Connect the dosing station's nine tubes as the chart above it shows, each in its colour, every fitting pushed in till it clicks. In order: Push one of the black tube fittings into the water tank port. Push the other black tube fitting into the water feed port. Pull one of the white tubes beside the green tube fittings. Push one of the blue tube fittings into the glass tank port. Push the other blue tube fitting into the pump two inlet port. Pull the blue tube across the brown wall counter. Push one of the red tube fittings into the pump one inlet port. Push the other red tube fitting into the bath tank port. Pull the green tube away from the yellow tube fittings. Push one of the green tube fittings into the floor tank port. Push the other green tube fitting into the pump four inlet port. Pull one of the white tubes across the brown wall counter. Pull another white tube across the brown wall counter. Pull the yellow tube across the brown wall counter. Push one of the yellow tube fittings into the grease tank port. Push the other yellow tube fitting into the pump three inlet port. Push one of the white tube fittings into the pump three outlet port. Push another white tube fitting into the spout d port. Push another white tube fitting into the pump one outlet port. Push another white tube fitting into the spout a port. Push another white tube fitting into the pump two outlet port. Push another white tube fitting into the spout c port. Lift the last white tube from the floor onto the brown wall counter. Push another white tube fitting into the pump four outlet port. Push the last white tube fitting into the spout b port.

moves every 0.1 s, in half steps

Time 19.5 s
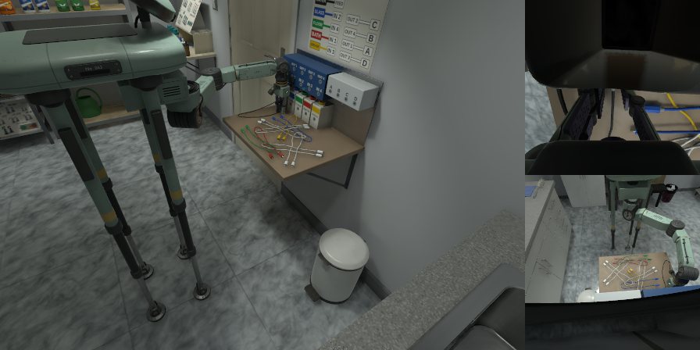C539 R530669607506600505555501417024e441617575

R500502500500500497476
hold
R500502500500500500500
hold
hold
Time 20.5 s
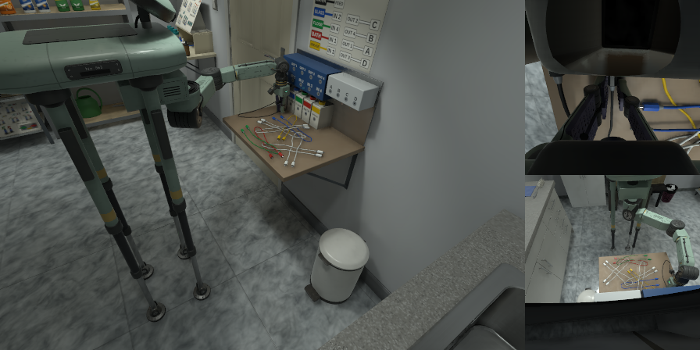C539 R529667607507600505555501417012e440617575

R489438494
R486420491
R484408498499502501500e496450496
R479402507499504501500e497444494
R473402512e493446493
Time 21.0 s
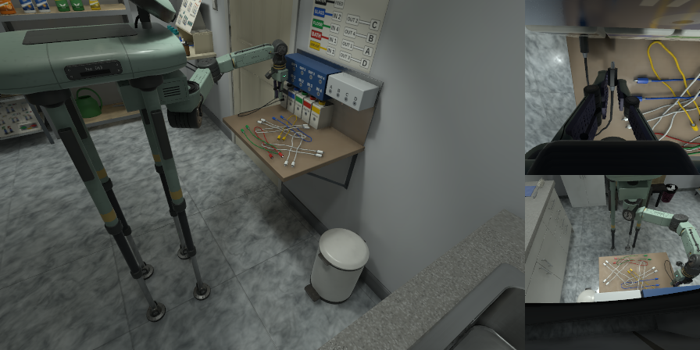C539 R525645607507600505554500416012e438607575

R470406515500502500500e493454493
R467404518500504500500e494452491
R470412521e502454490
R487432532499500501500
R507460544
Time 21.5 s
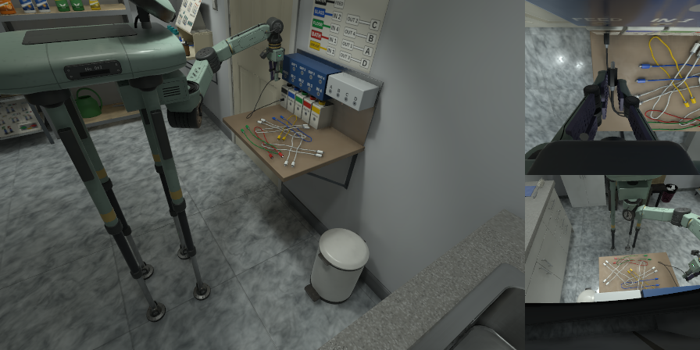C539 R519624613507600504553499415012e438595572

R521490541501498501500
R522508531503496500500
R515510516
hold
R501502501
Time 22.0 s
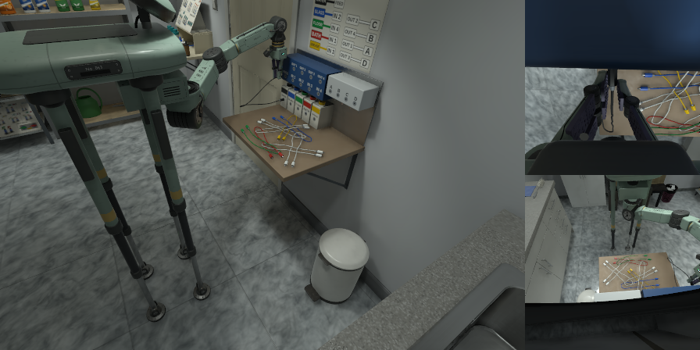C539 R522624618507600505554500416012e446594571

hold
hold
hold
R508504506500502500500
R514506511500506500500
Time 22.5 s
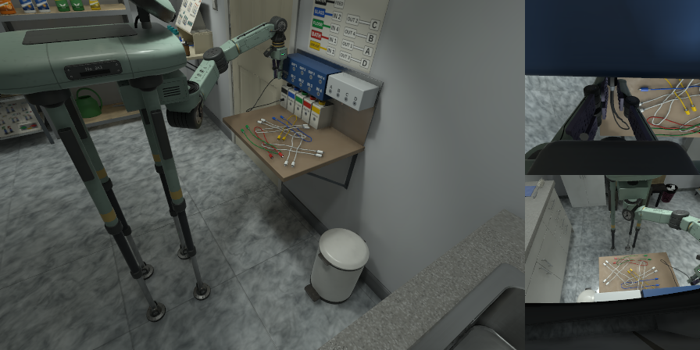C539 R523625619507600504553500415012e447594571

R517504512
R515500510
R514498509
R514500509
R517502512
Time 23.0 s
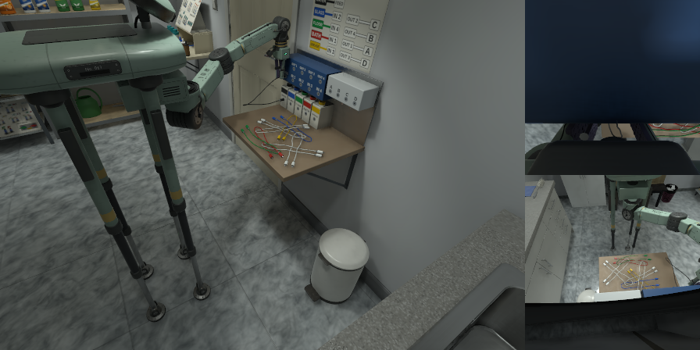C539 R527625621506600504552500415012e454594569

R520502512
hold
hold
R510502507503500497500
hold
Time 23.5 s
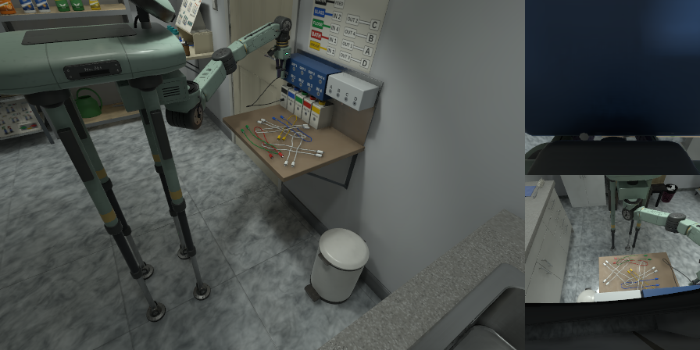C539 R527625622505600503552500415012e458594567

hold
hold
R504502504
R500502500
R497502500
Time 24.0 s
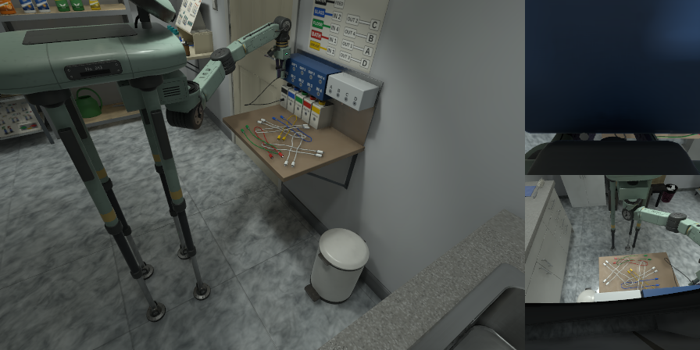C539 R527625622506600504552501415012e456594568

hold
R500502500
hold
hold
R500502500500500500514
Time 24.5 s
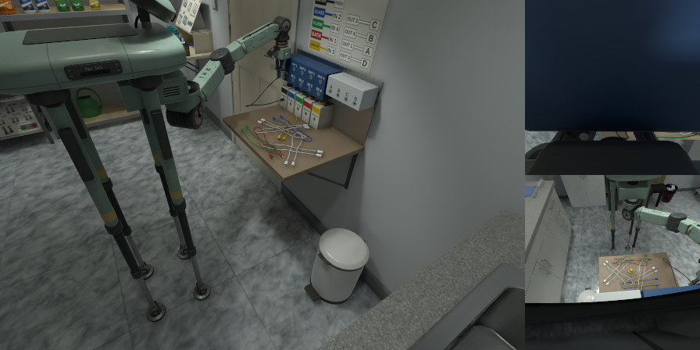C539 R527625622506600504552500415012e455594568

R501502501500500500511
hold
hold
hold
hold
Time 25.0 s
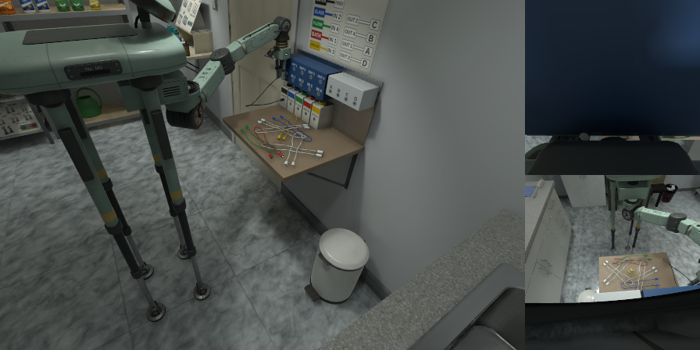C539 R528625622506600504552500415024e455594568

hold
R493482496
R489464489500502500524
R492458474500512500500e486472497
R502466462499526501500
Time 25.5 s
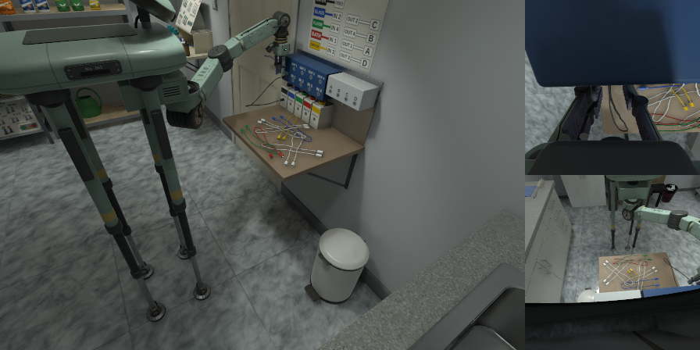C539 R526619618507600504547501412034e453591568

R513486451499542501500
R522500442499554501500
R525510439500562503500
R525512439500564503500
R523518441499562501500e499510504
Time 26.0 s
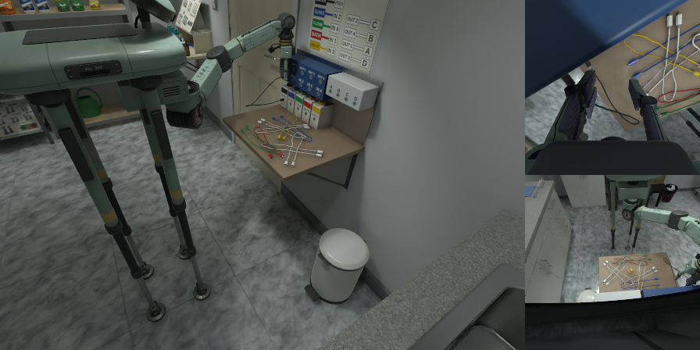C539 R532620603506600501498501400048e452592569

R522520442499562501500e500506503
R522520442499562501500e500496500
R525520442499562501500e504496499
R525522442499562501500e507504499
R525524442500562500500e513514502
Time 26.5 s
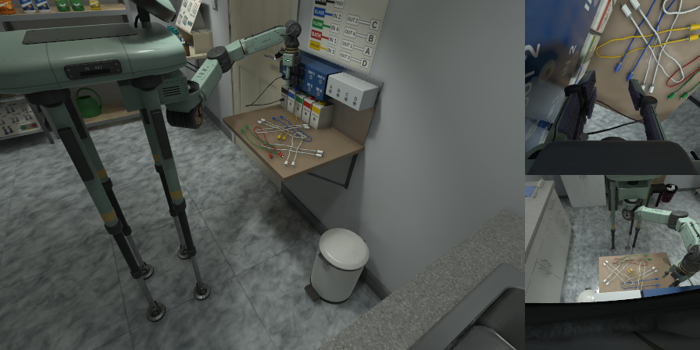C539 R537625588504600498445500416048e452593569

R523526444501562501500e511514500
R522522442501562501500e511502497
R520522444500562503500e511494494
R522522442499562501500e514498495
R523524444500562500500e517510497
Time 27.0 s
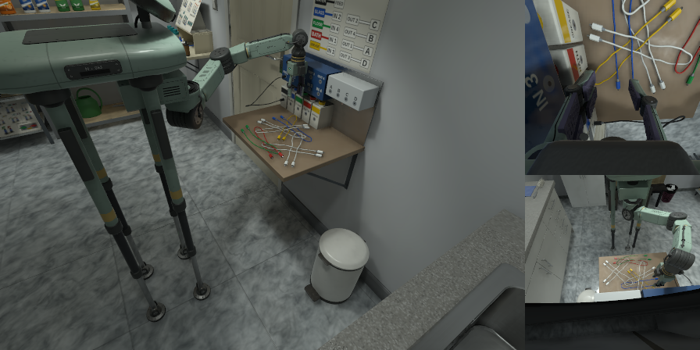C539 R543631573501600497409500459048e455594568

R523524444500562500500e523516497
R523522444501562501500e526512495
R523522444501562501500
R523524444501562499500
R523524444501560499500
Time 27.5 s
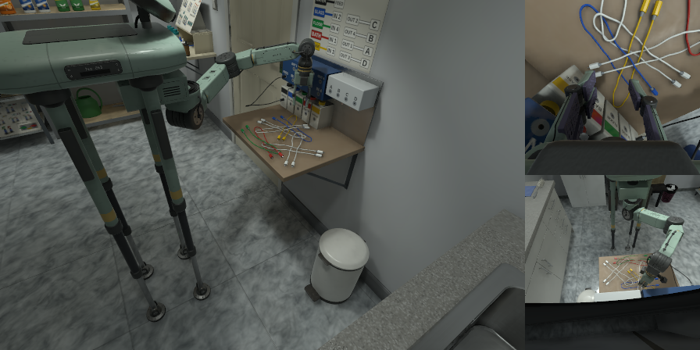C539 R549637558500600499401500514048e461598567

R523524444500562500500e526512492
R523522444500562500500
R523522444501562499500
R525524442501562499500
R523524444500562500500e531510486
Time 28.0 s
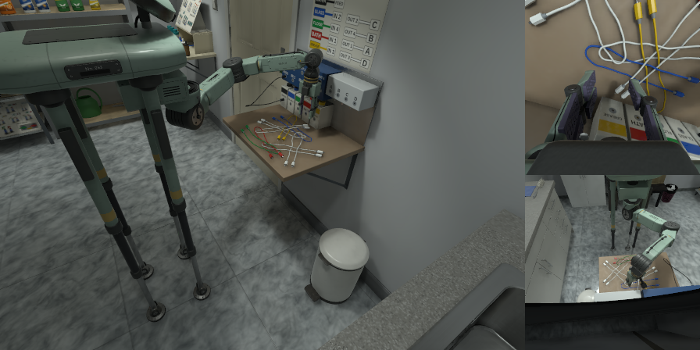C539 R555644544499600500424500565048e469602564

R522524445500558500500
R523532441501548499500
R523542441501534499500
R517546458500516500500
R510542473
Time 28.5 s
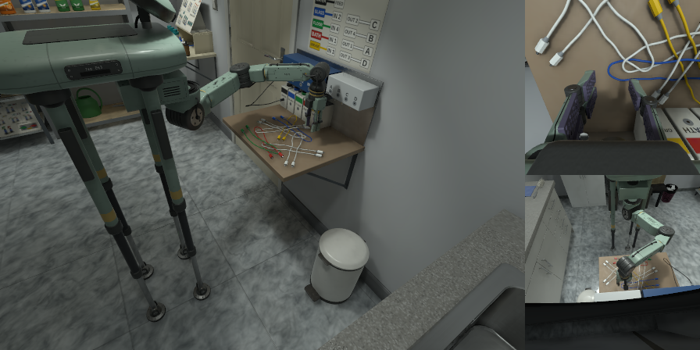C539 R560653530499600501448499585048e477607561

R503524489499500499500
R501508496
hold
hold
R503512500500500500472e500500500
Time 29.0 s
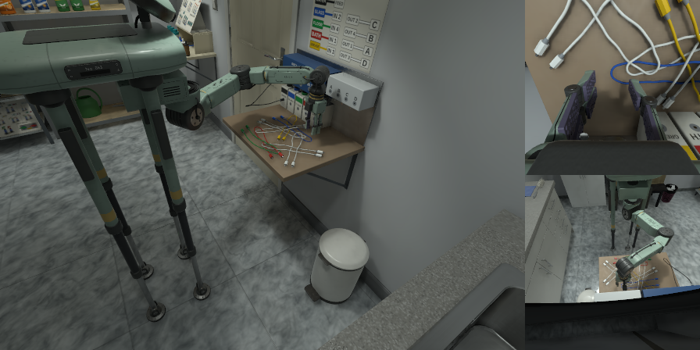C539 R561655529500600500448500586048e477609561

R503526500500502500500e503508500
R503536500500504500500e501516501
R503538500500504500500e501520501
R503538500e503516500
R501538499
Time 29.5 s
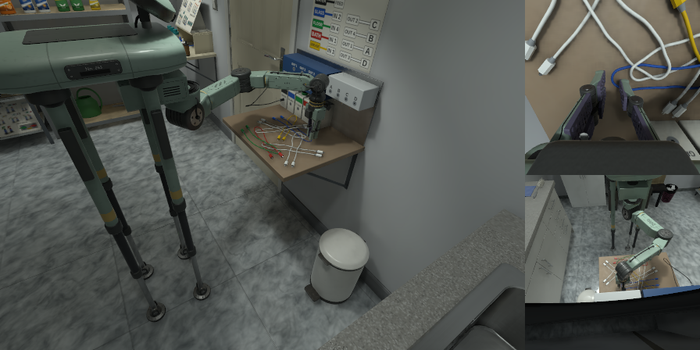C539 R561665529500600501450499587020e477612561

R500538500
R500532500
R500520500
hold
hold
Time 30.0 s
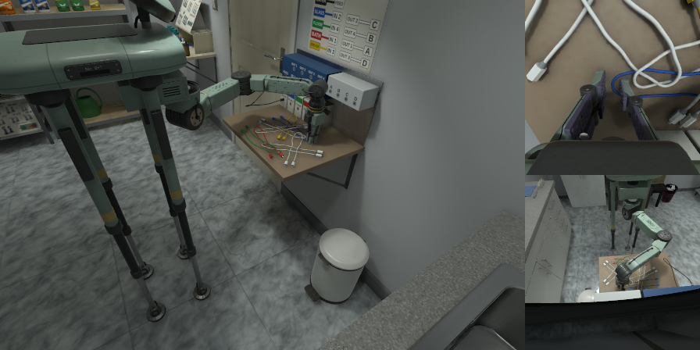C539 R561670529500600501450500587019e477616561

R500502500500500500480
hold
hold
R499502501
hold
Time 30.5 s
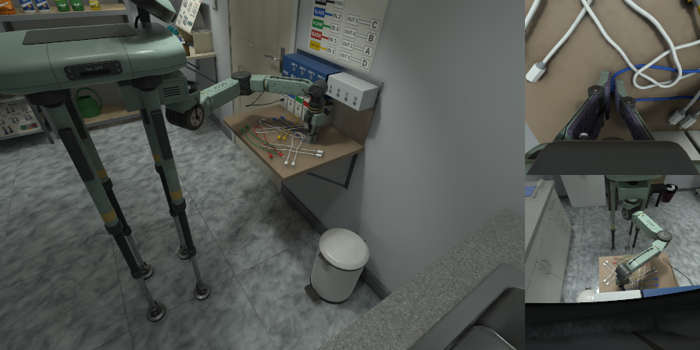C539 R561670529500600501450500587004e477616561

hold
hold
hold
hold
hold
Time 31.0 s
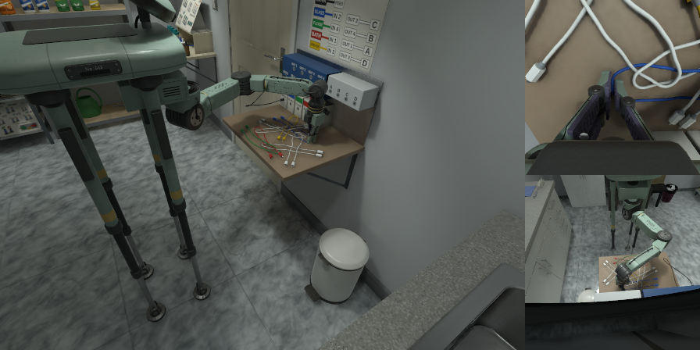C539 R561670529500600501450500587004e477616561

R507490485
R517478466501500499500
R529464447503500497500e536478474
R535456435503500494500e543470467
R538448427503500494500e547468460
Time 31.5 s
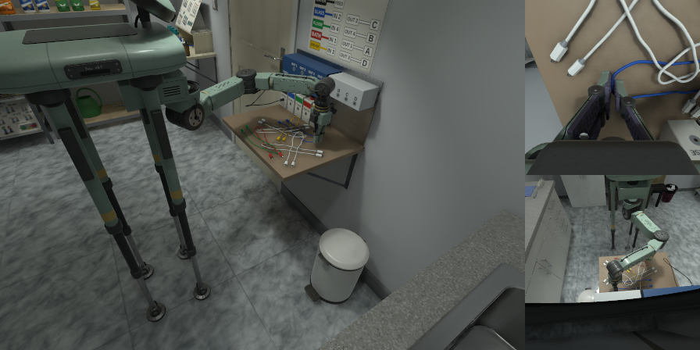C539 R567662518503600502450499587004e484612556

R538444427503500494500e544464457
R535434430503500494500
R528426437503500494500
R518420449503500494500
R512410458503500494500
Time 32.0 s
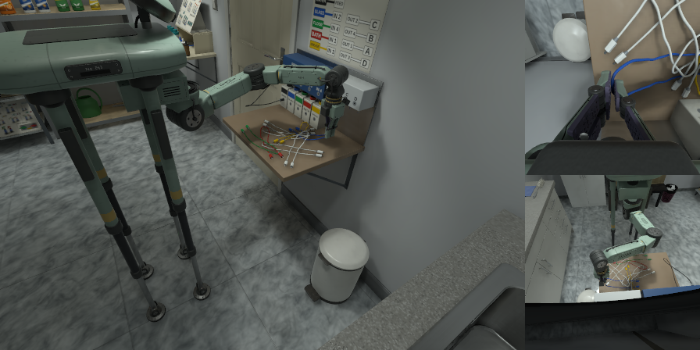C539 R574644502507600505450499587004e494602545

R502406473503500494500e506446475
R493402484503500494500e496440482
R486402497
R480402505501500496500
R479404512503500494500
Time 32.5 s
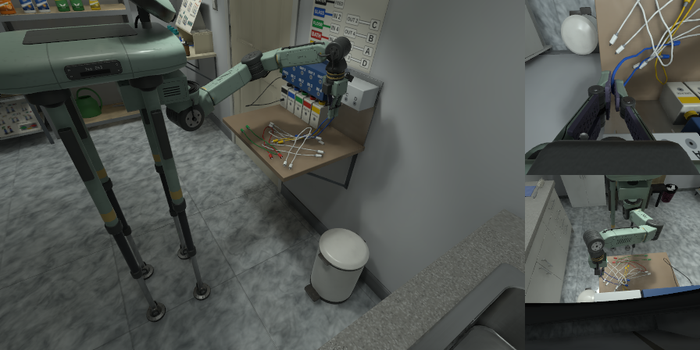C539 R571618500512599507450500587004e493589541

R476402515504500496500e477448494
R474402517504500496500e477446491
R474404517504500496500e476448490
R476406515503500494500e478452488
R477410514e480456486
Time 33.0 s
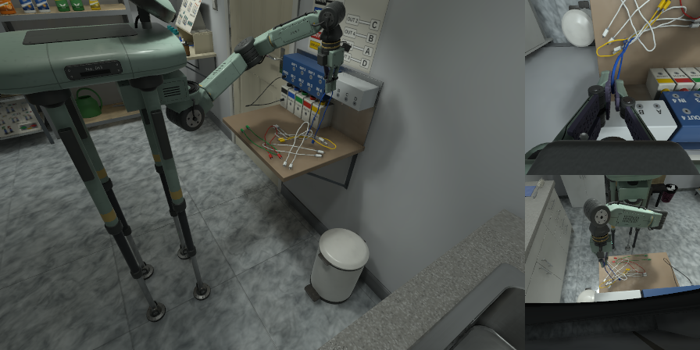C539 R565593504517598510450500587004e487576539

R481428510503500497500
R486448508
R494474506
R499492501501500499500
R500500500
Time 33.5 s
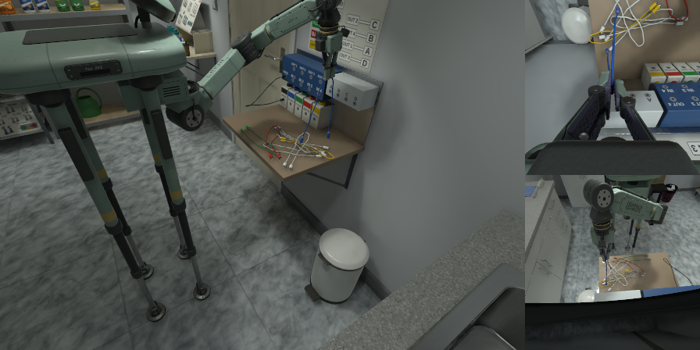C539 R563584505518598511450499587004e485571537

hold
hold
hold
hold
hold
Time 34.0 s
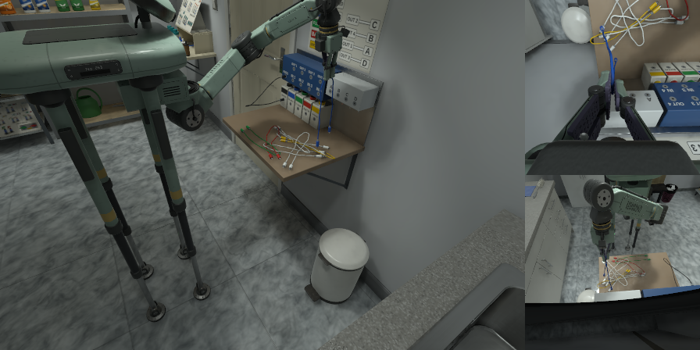C539 R563584505518598511450499587004e485571537

hold
hold
hold
hold
hold
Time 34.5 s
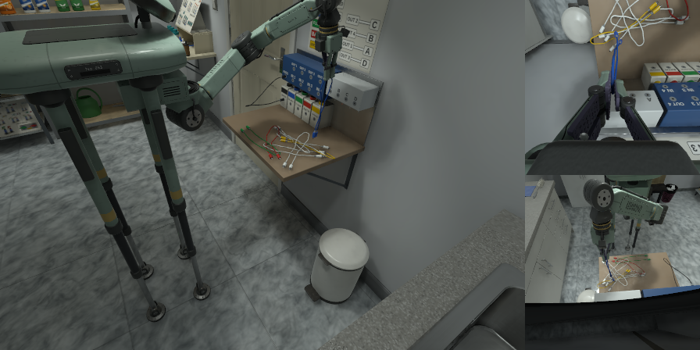C539 R563584505518598511450499587004e485571537

hold
hold
hold
hold
hold
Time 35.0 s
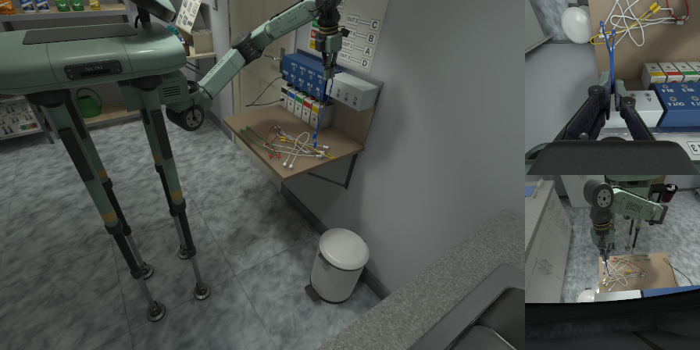C539 R563584505518598511450499587004e485571537

hold
hold
hold
hold
hold
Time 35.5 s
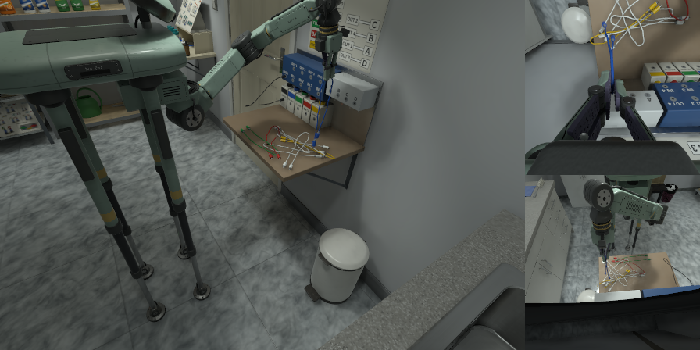C539 R563584505518598511450499587004e485571537

hold
hold
hold
hold
hold
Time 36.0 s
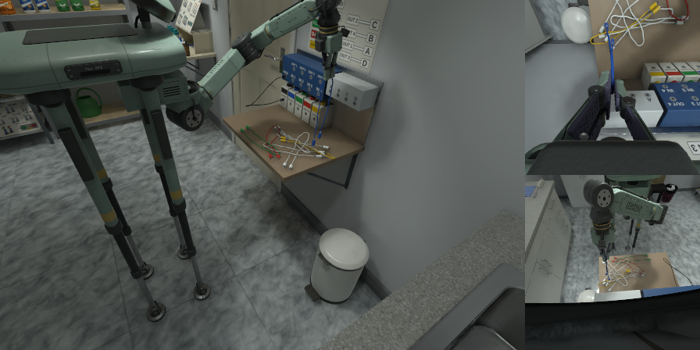C539 R563584505518598511450499587004e485571537

hold
hold
hold
hold
hold
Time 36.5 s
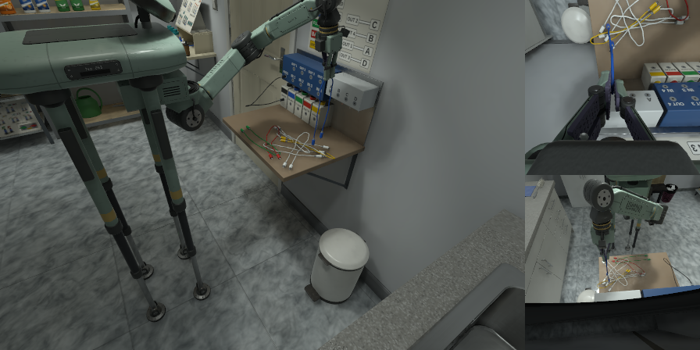C539 R563584505518598511450499587004e485571537

hold
hold
hold
hold
hold
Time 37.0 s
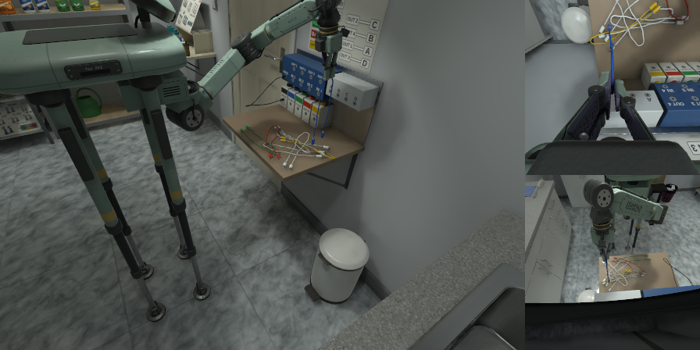C539 R563584505518598511450499587004e485571537

hold
hold
hold
hold
hold
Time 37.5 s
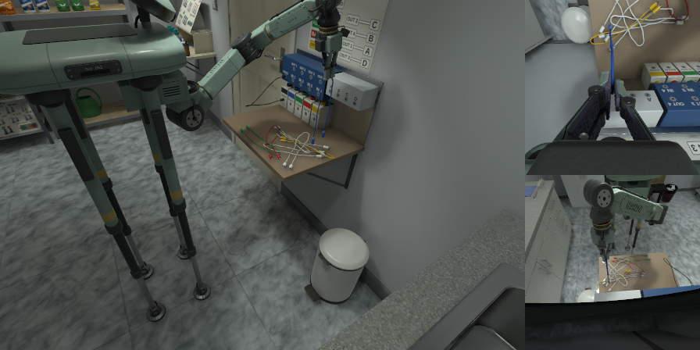C539 R563584505518598511450499587004e485571537

hold
hold
hold
hold
hold
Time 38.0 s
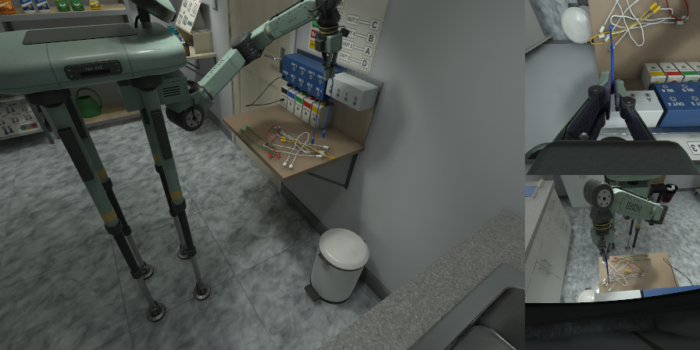C539 R563584505518598511450499587004e485571537

hold
R499500504500498500500
R496502510499496501500
R493502518499492501500
R490502527497488500500
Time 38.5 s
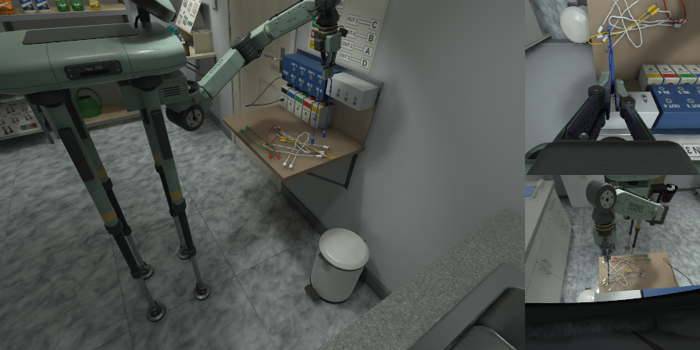C539 R562584508517598511447500585004e484571538

R484502538497482500500
R478502546497478500500e473500527
R475504558496474501500e464498529
R471504568494468500500
R466504580493462498500
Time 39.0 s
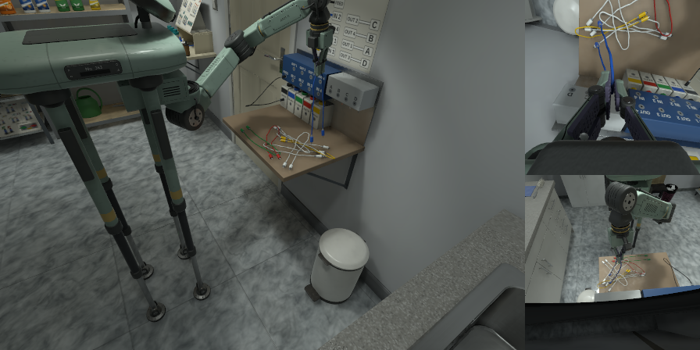C539 R555585522515598511428503570004e476572545

R462506587493458498500
R459506596492454500500e449506539
R458506600492454500500e444504535
R458508603493452498500e446508533
R456510601493452496500e446512533
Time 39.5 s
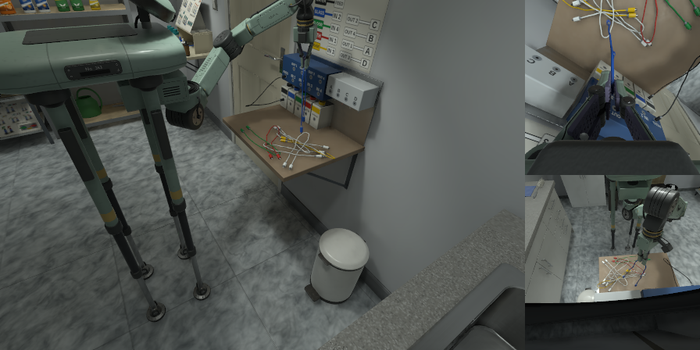C539 R545587548513599509406509534004e463574556

R458514603493450496500e446512530
R458518603493450496500e447514529
R458524597493454496500e449516528
R455526583496458496500
R448532570497462497500
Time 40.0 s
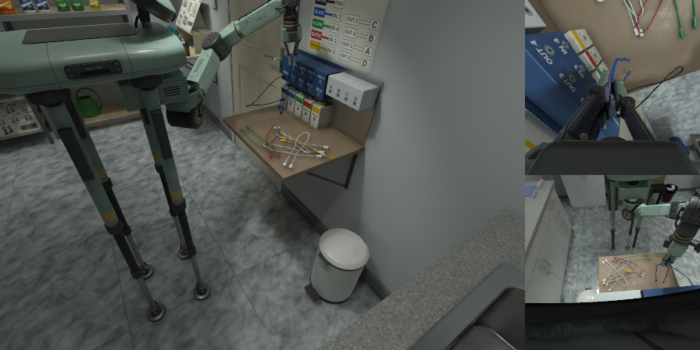C539 R534593573513599508401514492004e449578564

R444536557497468497500
R437542544496472499500e430526523
R435546530494476500500e426526519
R432552516496482501500e423528516
R426558505497486503500e412514507
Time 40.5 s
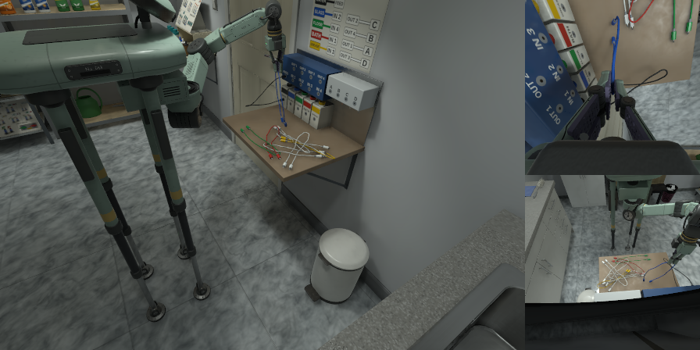C539 R517605581512599508406514470004e431586570

R422562492496492504500e409512502
R420564481496496504500e412526502
R420572475496498504500e410526496
R424576474494500506500e411512486
R428580475496500507500e422518486
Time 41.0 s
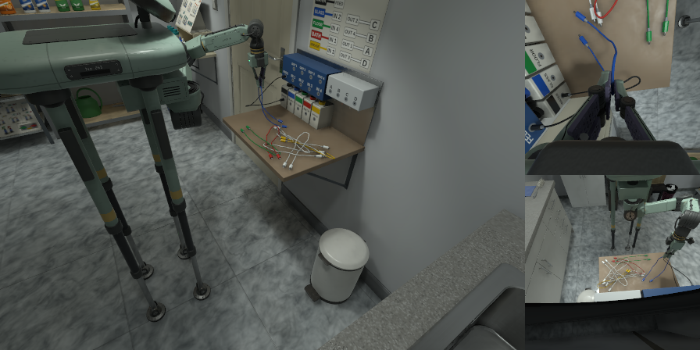C539 R496624576508599506406510467004e407590569

R432584477496500507500e432536491
R439588478494500506500e441548494
R445590481494500506500e445548492
R451590484497500506500e452546491
R456588484497500506500e461544491
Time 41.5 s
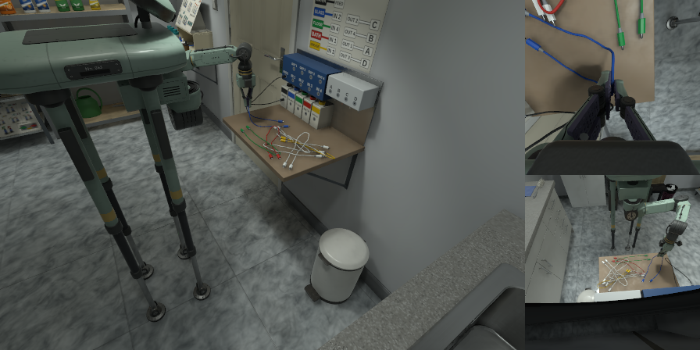C539 R481647571504600503406504467004e392601567

R465578487e469540491
R469570488499500504500e473536493
R475562491e479530493
R482552493497500503500e483524494
R486542494
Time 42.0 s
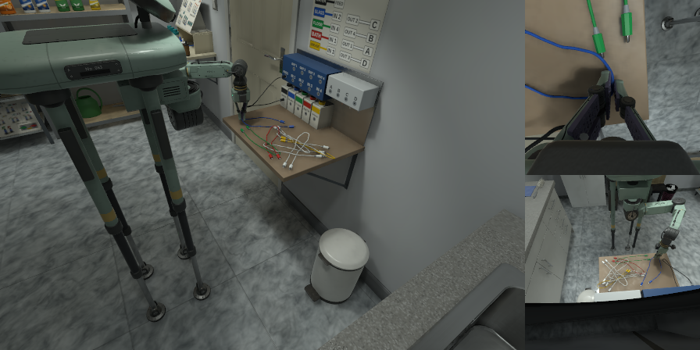C539 R475664569501600501406501467004e385610565

R489532497
R493520498
R497512500
hold
hold
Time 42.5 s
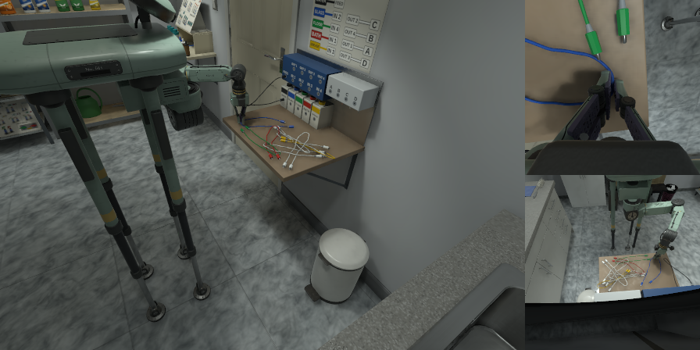C539 R474668569501600501406501467004e383613564

hold
hold
hold
hold
hold
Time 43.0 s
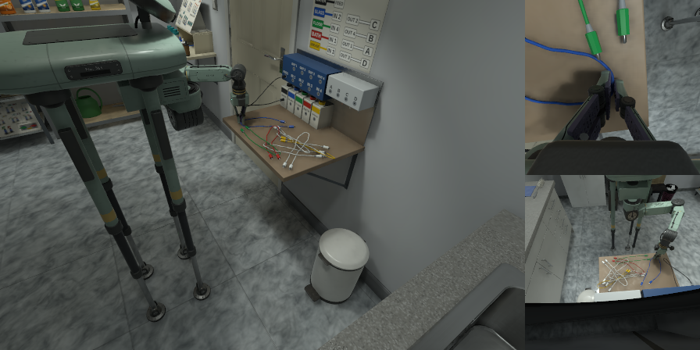C539 R474668569501600501406501467004e383613564

R500500500499500501516
hold
hold
hold
hold
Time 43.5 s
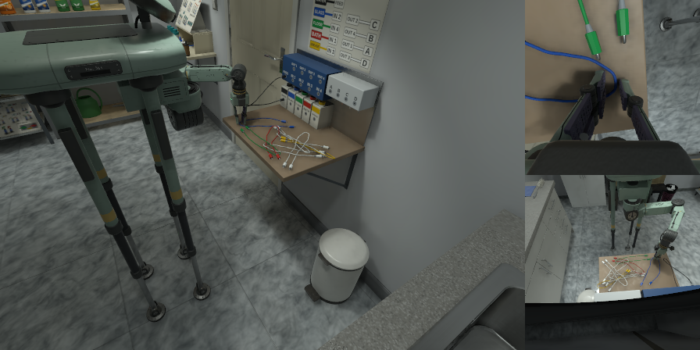C539 R473668569500600500406500467020e383613564

hold
hold
hold
hold
hold
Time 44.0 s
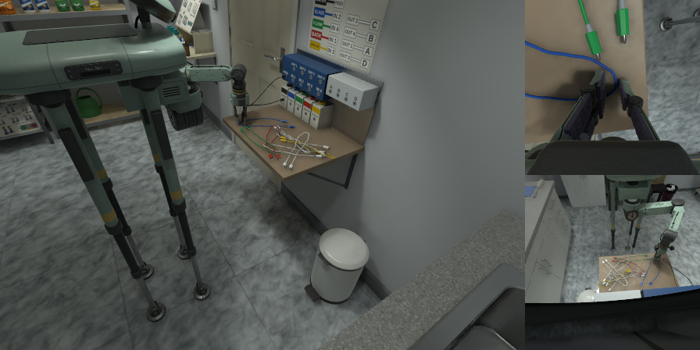C539 R474668569500600500406500467020e383613564

hold
hold
R500484500
R501464499500500500528
R511448500500494500500
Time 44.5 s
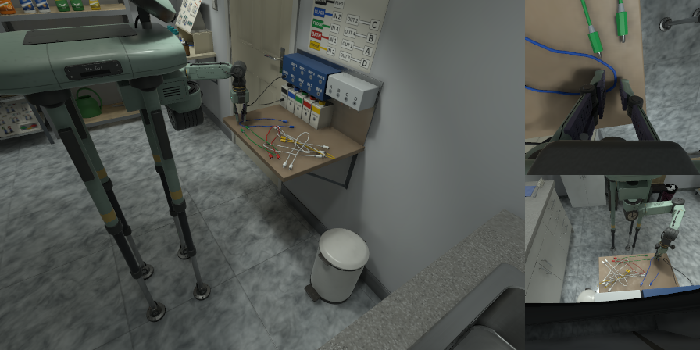C539 R474663568500600500406500466022e384611564

R524440505497486497500e521466507
R545440509494472494500e535462513
R566442514494458491500
R586454517493452490500
R595470520492452489500e568480523
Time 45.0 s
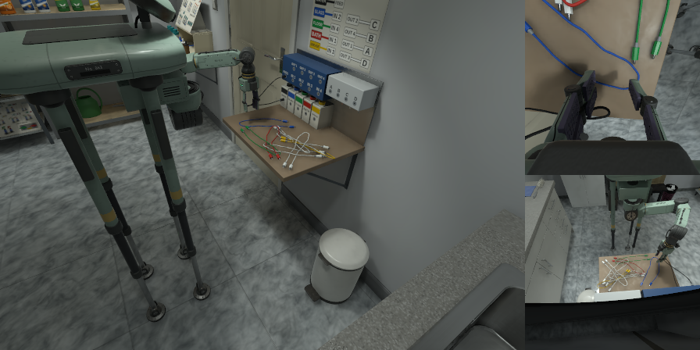C539 R490649571507600496421503439048e394603568

R602482521493450487500
R602488521496450487500
R602492521497452486500e566494516
R602498521500452486500e565490512
R590516518502458487500e558500511
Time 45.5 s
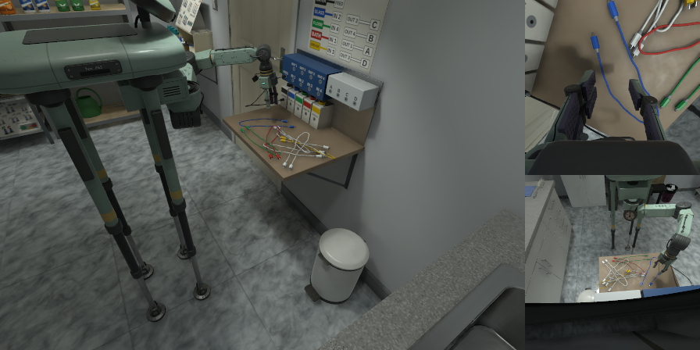C539 R516647576519598498455507411048e413600573

R576532515502466490500e548510509
R549542511502480493500e530520507
R524538505e513518504
R507526502
hold
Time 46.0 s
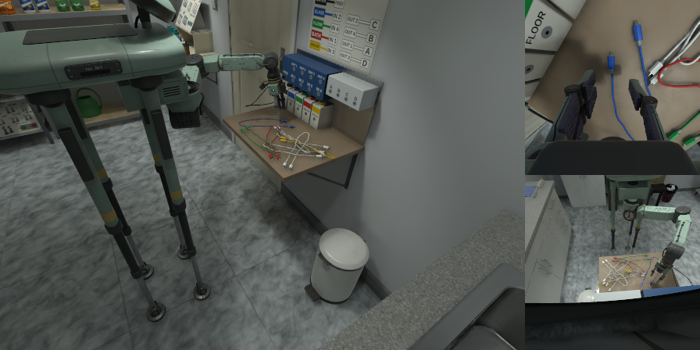C539 R525654578523597501467509406048e421603575

hold
hold
R504512501499498499476
R510524502499494499500
R513534502499494499500
